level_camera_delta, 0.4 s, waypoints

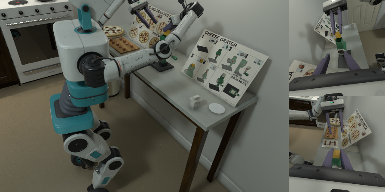R 160 470 1273, -42 64 65, 85 1 53, 27. L 71 483 1387, 65 60 -48, -69 18 -70, 60. Base. Camera 737, 3 61 79, 100 -5 0

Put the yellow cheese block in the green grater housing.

R494501515501495498496 L501500500500501499500 B500500500
